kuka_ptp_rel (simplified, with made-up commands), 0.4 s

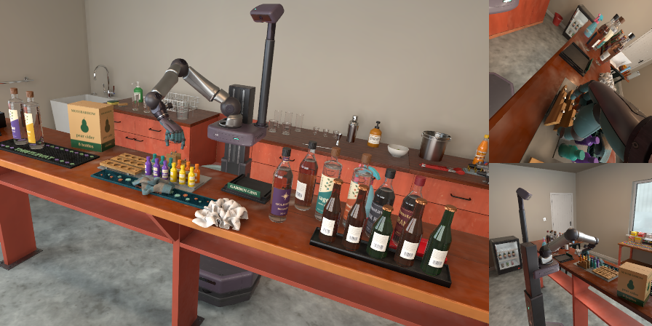R joints 72 57 69 95 -17 67 -94, 461 -108 133, 0 0 -100, 1 100 0, 45, tips 15 6 124, 15 88 126, 6 44 74, -10 40 67, -22 39 60. Torso joints 858. Base. Camera 1827 760 674, -88 -32 -35, -37 92 9

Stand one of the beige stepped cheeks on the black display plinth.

PTP_REL {A1 -0.09, A2 -0.15, A3 0.08, A4 0.31, A5 0.09, A6 -0.28, A7 0.23}
GRIP(45.1)
